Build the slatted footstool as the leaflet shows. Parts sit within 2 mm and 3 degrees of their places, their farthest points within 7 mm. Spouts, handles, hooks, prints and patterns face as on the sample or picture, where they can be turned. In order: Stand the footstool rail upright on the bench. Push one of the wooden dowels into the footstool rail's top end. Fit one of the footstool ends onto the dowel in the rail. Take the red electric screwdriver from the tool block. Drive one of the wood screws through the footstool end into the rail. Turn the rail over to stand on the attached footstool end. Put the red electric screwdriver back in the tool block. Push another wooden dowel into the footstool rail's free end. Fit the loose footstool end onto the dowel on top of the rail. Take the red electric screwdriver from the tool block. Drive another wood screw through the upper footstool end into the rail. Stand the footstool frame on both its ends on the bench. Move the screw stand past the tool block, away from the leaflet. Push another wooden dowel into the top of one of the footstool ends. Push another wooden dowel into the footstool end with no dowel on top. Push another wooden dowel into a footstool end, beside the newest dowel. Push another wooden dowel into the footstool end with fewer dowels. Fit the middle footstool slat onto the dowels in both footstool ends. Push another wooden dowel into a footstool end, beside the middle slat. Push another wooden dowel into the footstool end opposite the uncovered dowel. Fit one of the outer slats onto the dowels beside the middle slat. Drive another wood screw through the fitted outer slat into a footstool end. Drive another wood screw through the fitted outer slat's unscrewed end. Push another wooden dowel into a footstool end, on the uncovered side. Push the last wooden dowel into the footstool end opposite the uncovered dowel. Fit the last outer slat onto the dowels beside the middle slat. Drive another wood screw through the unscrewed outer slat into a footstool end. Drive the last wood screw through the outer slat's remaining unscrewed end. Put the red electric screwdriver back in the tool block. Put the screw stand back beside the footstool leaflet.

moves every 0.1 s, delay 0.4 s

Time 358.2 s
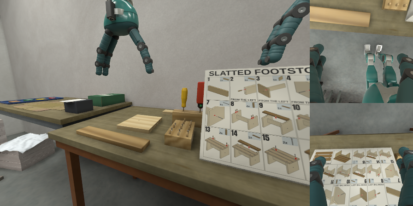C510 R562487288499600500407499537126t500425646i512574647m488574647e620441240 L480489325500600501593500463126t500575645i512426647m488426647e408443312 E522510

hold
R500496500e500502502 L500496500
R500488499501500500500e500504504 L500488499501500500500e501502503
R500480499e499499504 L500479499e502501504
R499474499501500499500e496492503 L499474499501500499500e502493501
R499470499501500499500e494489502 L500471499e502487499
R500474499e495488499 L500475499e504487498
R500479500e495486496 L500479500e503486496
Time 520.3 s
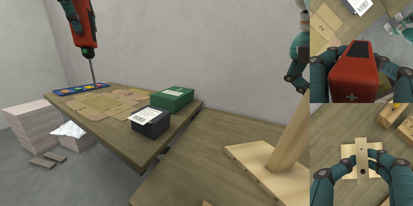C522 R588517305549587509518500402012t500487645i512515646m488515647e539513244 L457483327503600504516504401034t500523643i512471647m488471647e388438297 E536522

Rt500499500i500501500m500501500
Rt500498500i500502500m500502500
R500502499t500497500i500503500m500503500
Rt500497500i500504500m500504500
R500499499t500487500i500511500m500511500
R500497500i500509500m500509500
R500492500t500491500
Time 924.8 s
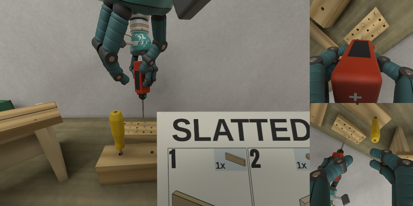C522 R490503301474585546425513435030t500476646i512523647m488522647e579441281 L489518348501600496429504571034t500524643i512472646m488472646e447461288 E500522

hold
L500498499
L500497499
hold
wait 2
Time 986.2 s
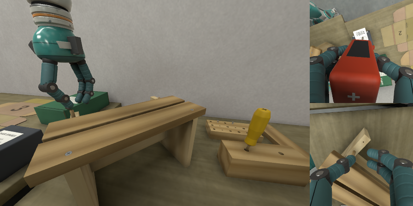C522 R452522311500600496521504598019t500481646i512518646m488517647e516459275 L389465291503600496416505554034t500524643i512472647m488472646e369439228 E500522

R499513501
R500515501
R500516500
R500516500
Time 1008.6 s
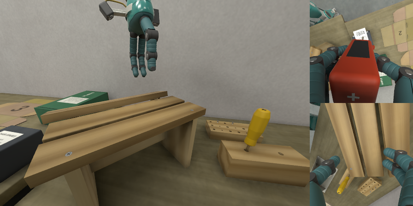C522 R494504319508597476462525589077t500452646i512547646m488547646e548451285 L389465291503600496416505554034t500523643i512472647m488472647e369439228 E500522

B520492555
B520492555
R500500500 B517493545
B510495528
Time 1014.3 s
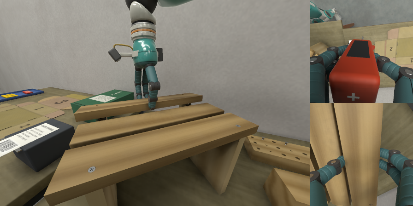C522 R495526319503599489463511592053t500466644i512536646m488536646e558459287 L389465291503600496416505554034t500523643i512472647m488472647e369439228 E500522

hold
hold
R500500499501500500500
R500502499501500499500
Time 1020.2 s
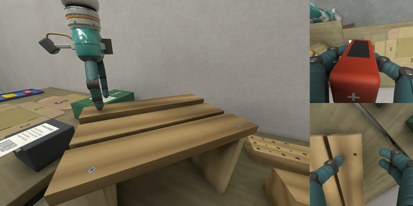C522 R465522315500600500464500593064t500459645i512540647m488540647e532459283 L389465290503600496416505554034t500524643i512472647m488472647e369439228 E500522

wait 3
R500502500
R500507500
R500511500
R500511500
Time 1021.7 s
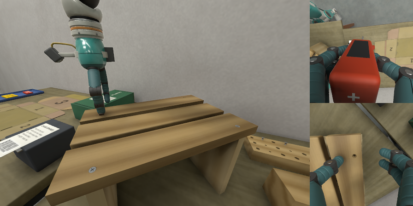C522 R465526316501600498464502593063t500459644i512540647m488540647e531462283 L389466291503600496416505554034t500524643i512472647m488472647e369439228 E500522

R499517501
hold
Rt500497503
hold
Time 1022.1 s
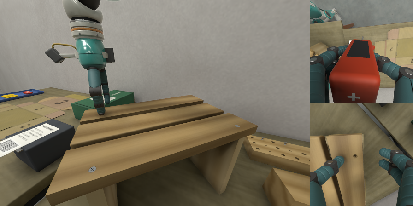C522 R465526315501600496464504593062t500460644i512540647m488540647e531463283 L389466291503600496416505554034t500524643i512472647m488472647e369439228 E500522

Rt500496503
R499516501
R499513500
R500510500
R500507500t500495502
R500504500
R500500500
R500499499t500495501
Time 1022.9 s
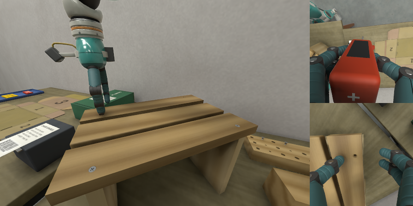C522 R465526315501600496464504593062t500460646i512540647m488540647e530462283 L389466291503600496416505554034t500524643i512472647m488472647e369439228 E500522

R500498499t500496500
R502493500t500498499
R505486502t500502498
R515486505t500503498
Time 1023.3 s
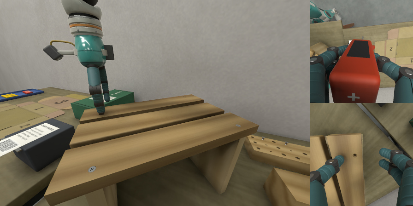C522 R465525315501600498464502593064t500459647i512540647m488540647e532461283 L389465291503600496416505554034t500524643i512472647m488472647e369439228 E500522

R528491510t500503499
R539496515
R546499518501501501500e542495507
R549501518e544495505
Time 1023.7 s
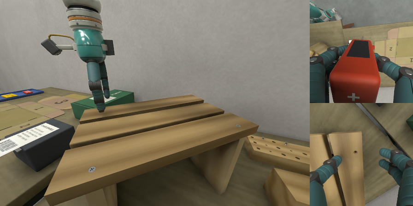C522 R466522315500600500464500593067t500456647i512540647m488540647e534459283 L389465290503600497416505554034t500524643i512472647m488472647e369439228 E500522

R549501518501500500500
R548502518
R549500519501500500500
R549501518
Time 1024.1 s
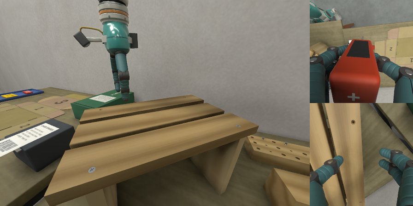C522 R481519321500600501464499593064t500458646i512540647m488540647e549457286 L389465290503600496416505554034t500524643i512472647m488472647e369439228 E500522

R549502518
R542505516501500500500e527501496
R529510511e518502497
R515511506
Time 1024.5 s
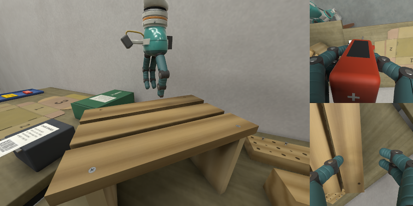C522 R503518330499600503464497593064t500458646i512540647m488540647e566456287 L389465290503600496416505554034t500524643i512472647m488472647e369439228 E500522

hold
R501502500
R500501500
hold
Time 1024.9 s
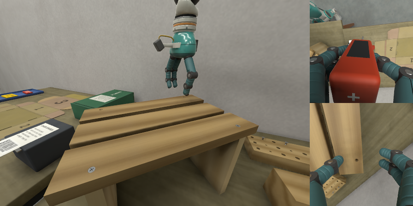C522 R520520336499600504464496593064t500458646i512540647m488540647e578457285 L389465290503600496416505554034t500524643i512472647m488472647e369439228 E500522

R500503500
R500508500
R500511499
R500512499
R500511500
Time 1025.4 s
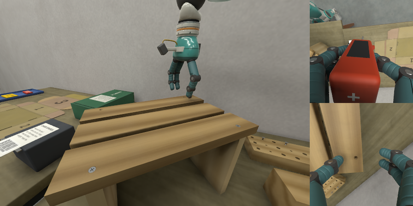C522 R522522337499600504464496593064t500458646i512540647m488540647e579458285 L389465290503600496416505554034t500524643i512472647m488472647e369439228 E500522

R500514500
R500516500
R500518500
R500519500
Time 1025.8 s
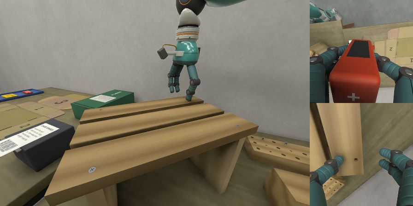C522 R522525337499600504464496593064t500459645i512540647m488540647e579460285 L389465290503600496416505554034t500524643i512472647m488472647e369439228 E500522

hold
R500519500t500500502
hold
Rt500499503
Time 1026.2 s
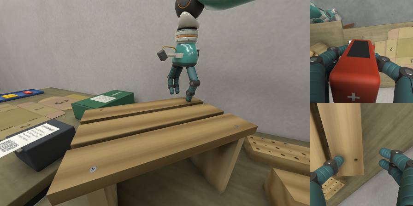C522 R522526337499600503464497593064t500459644i512540647m488540647e577461286 L389466291503600496416505554034t500524643i512472647m488472647e369439228 E500522

hold
hold
R500516500t500499503
R500513499
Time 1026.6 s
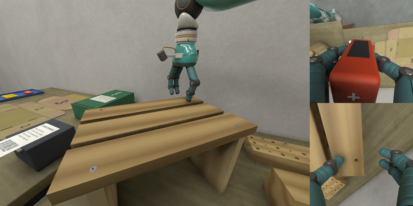C522 R522526337500600501464499593063t500459644i512540647m488540647e577461286 L389466291503600496416505554034t500524643i512472647m488472647e369439229 E500522

R500510500
R499507500t500498502 L502498502
R499504500t500497502 L511500507500497500500
R500501499 L523502513500495500500
R500500499 L535504520500492500500
R500499500t500497500 L543506525500489500500
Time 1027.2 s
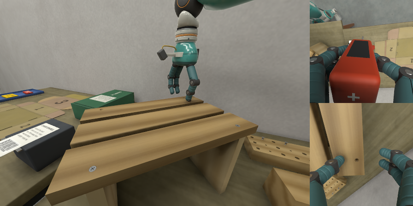C522 R522525337500600501464499593062t500460646i512540647m488540647e577461286 L389466291503600496416505554034t500524643i512472647m488472647e369439228 E500522

R501494500 L547507527500489500500
R503487499t500499499 L548507528500489500500
R512484497t500501498 L547507527500489500500
R522486495 L547508527500488500500e526494534
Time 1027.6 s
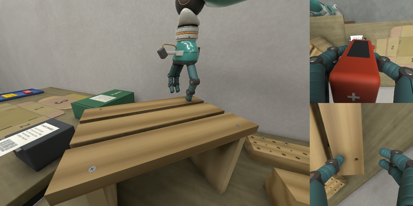C522 R522524337500600503464497593063t500459647i512540647m488540647e579460286 L398466296504600497412505548034t500524643i512472647m488472647e372438234 E500522

R532489493t500501499 L548508527500488500500
R537491492e531492487 L548507528500489500500
R533492493 L547507528500489500500
R525495495 L547507527500489500500
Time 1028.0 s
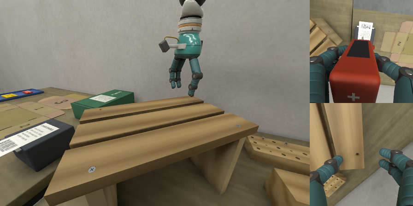C522 R524519336499600505464495593065t500458647i512540647m488540647e581457284 L418469308504600498406504533034t500524643i512472647m488472647e380437249 E500522

R513500497 L547508527500489499500
R504501499 L546507527500489499500
L546507527500489500500
L547507527501489500500
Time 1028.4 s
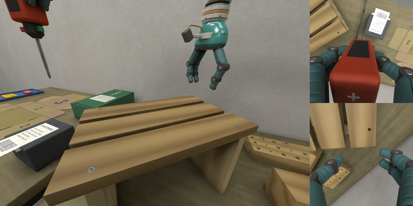C522 R538514334499600505464495593064t500458646i512540647m488540647e594454279 L439472320504600498401504516034t500524643i512472647m488472647e394435264 E500522

L547507527501489500500
L545507526500489500500
L539506522500491500500
L528504516501493500500
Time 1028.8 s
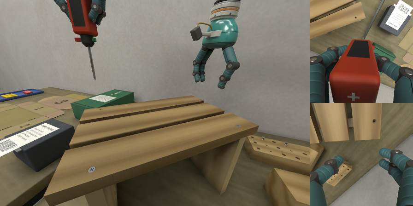C522 R541514333499600505464495593064t500458646i512540647m488540647e597454278 L459476332505600498400505499034t500524643i512472647m488472647e413435276 E500522

L514502509
hold
hold
L499500500500500500500
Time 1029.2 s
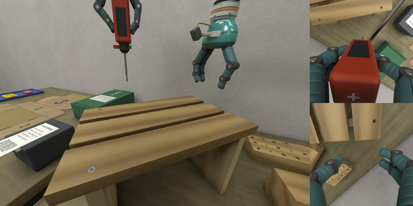C522 R541514333499600504464495593064t500458646i512540647m488540647e596454278 L478479343505600499402504483034t500524643i512472647m488472647e436438283 E500522

hold
hold
B500500499
B500497493
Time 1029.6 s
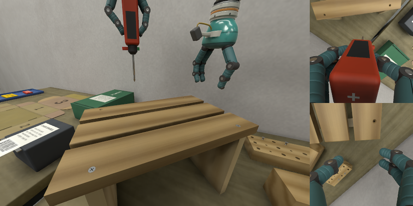C522 R541514333499600505464495593064t500458646i512540647m488540647e596454278 L482479345505600500402505480034t500524643i512472647m488472647e442438283 E500522

B500492481
B499486468
B499480455
B498475444
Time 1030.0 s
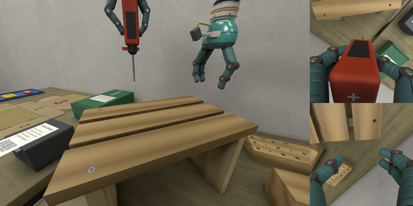C522 R541514333499600504464496593064t500458646i512540647m488540647e596454278 L482479345505600500402505480034t500524643i512472647m488472647e442438283 E500522

L502499499 B498472436
B498470430
B497468426
B497468424
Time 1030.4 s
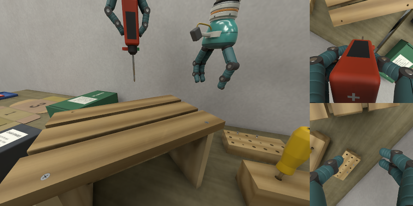C522 R541514333499600504464496593064t500458646i512540647m488540647e597454278 L482479345505600500402505480034t500524643i512472647m488472647e442438283 E500522

B497469426
B498470430
B498473438
B498476446
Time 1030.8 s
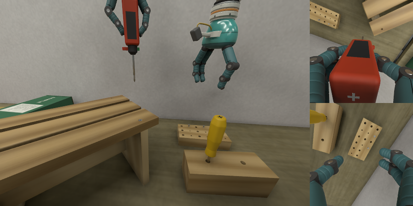C522 R541514333499600504464496593064t500458646i512540647m488540647e592454280 L482479345505600499402504480034t500524643i512472647m488472647e438438281 E500522

B499481456
B500487468
B500493482
hold
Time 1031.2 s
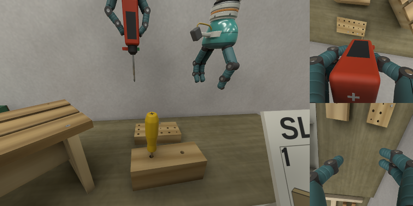C522 R541514333499600504464495593064t500458646i512540647m488540647e593454280 L482479345504600499402504480034t500524643i512472647m488472647e439438282 E500522

hold
hold
hold
hold
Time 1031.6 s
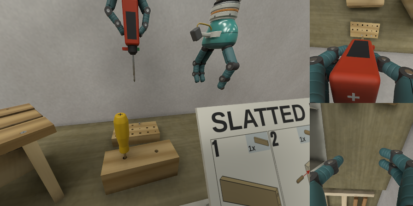C522 R541514333499600504464495593064t500458646i512540647m488540647e596454278 L482479345504600500402504480034t500524643i512472647m488472647e442438283 E500522

L501509502
L500520503
L500532505
L500537507
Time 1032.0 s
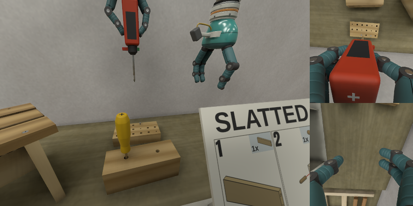C522 R541514333499600504464496593064t500458646i512540647m488540647e596454278 L482479345505600500402504480034t500524643i512472647m488472647e442439283 E500522

L501541508
L501541507
L501541507
L501540507
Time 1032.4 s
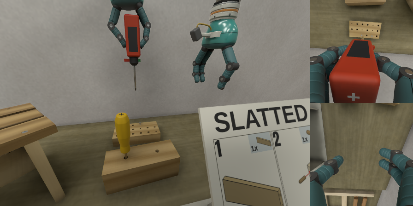C522 R541514333499600504464496593064t500458646i512540647m488540647e596454278 L482490347505600500402504480034t500524643i512472647m488472647e441442285 E500522

L501533506
L501524504
L500512502
hold
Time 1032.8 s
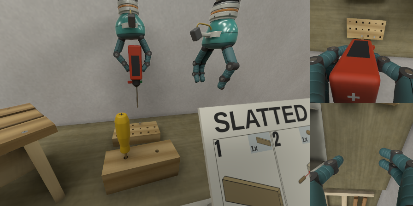C522 R541514333499600504464496593064t500458646i512540647m488540647e596454278 L482506350504600499402504480034t500524643i512472647m488472647e441452287 E500522

hold
hold
hold
hold
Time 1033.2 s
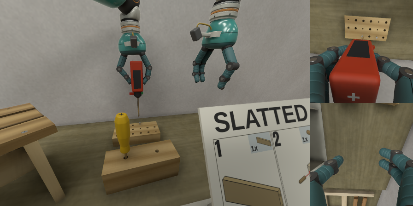C522 R541514333499600504464496593064t500458646i512540647m488540647e596454278 L483517352504600500402504480034t500524643i512472647m488472647e442458288 E500522

hold
hold
L499499499
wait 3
L500503502
L500509504500500499500
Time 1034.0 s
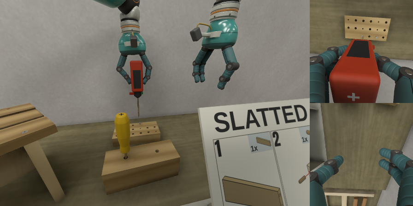C522 R541514333499600504464496593064t500458646i512540647m488540647e596454278 L483517352504600500402504480034t500524643i512472647m488472647e442458288 E500522

L500514505501500498500
L500514504
L500509502
L501505500
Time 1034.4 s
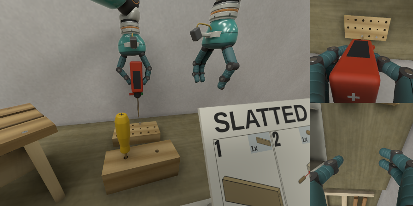C522 R541514333499600504464496593064t500458646i512540647m488540647e596454278 L482518352505600500402504480034t500524643i512472647m488472647e442458288 E500522

L500502500
hold
hold
hold
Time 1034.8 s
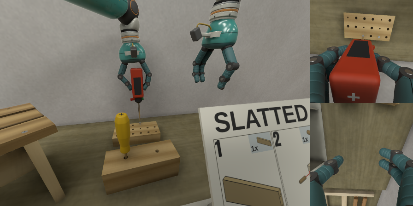C522 R541514333499600504464496593064t500458646i512540647m488540647e596454278 L482524353506600500402506480034t500524643i512472647m488472647e442462288 E500522

hold
L501502499
L501507499
L500509500
L500509500
hold
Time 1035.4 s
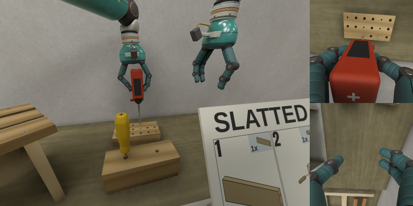C522 R541514333499600504464496593064t500458646i512540647m488540647e596454278 L482525354506600501402506480034t500524643i512472647m488472647e442462288 E500522

L500506499
hold
hold
hold
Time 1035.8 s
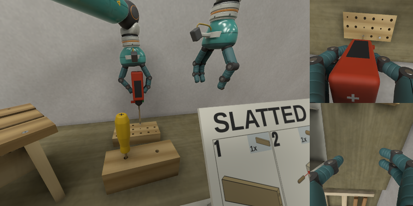C522 R541514333499600504464495593064t500458646i512540647m488540647e596454278 L483527354506600501402507480034t500523643i512472646m488472647e443464288 E500522

hold
hold
hold
hold
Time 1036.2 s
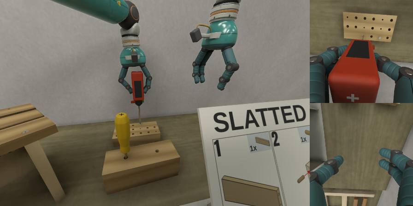C522 R541515333499600504464496593064t500458646i512540647m488540647e596454278 L483527354506600501402506480034t500523643i512472646m488472647e442464289 E500522

hold
hold
hold
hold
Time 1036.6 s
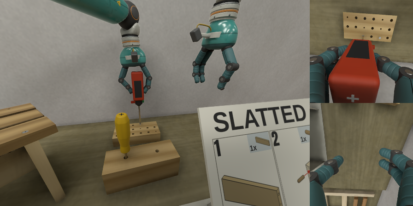C522 R541514333499600504464496593064t500458646i512540647m488540647e596454278 L483527354506600501402506480034t500523643i512472646m488472647e442464289 E500522

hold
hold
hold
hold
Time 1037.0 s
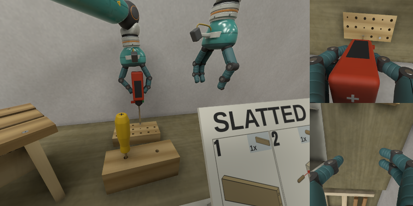C522 R541514333499600504464496593064t500458646i512540647m488540647e596454278 L483527354506600501402506480034t500523643i512472646m488472647e442464289 E500522

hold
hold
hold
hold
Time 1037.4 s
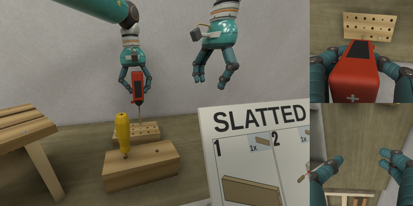C522 R541514333499600504464496593064t500458646i512540647m488540647e596454278 L483527354506600501402506480034t500523643i512472646m488472647e442464289 E500522

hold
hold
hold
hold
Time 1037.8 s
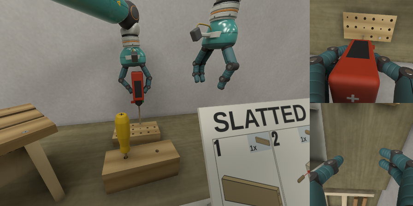C522 R541514333499600504464496593064t500458646i512540647m488540647e596454278 L483527354506600501402506480034t500523643i512472646m488472647e442464289 E500522

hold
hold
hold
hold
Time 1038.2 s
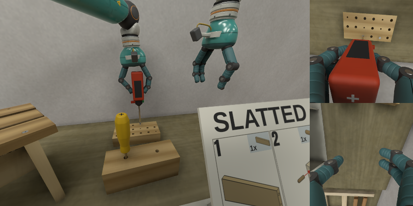C522 R541514333499600504464495593064t500458646i512540647m488540647e596454278 L483527354506600501402506480034t500523643i512472646m488472647e442464289 E500522

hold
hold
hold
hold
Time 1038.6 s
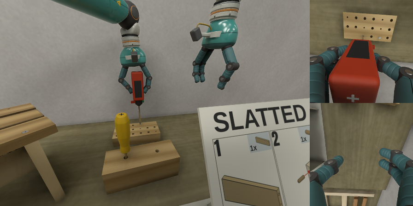C522 R541514333499600504464495593064t500458646i512540647m488540647e596454278 L483527354506600501402506480034t500523643i512472646m488472647e442464289 E500522

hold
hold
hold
R493500498501496500500t500507500i500493500m500493500 L500499500
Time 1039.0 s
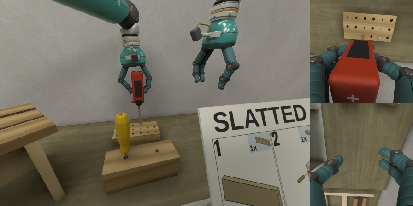C522 R541514333499600504464495593064t500458646i512540647m488540647e596454278 L483527354506600501402506480034t500523643i512472646m488472647e442464289 E500522

R485500495502491500500t500512500i500488500m500488500 L500492500
R477500492503487500500t500512500i500488500m500488500 L500483500
R473500489504484500500t500512500i500488500m500488500 L499474499
R471502488505482500500t500512497i500491498m500491498 L496467496
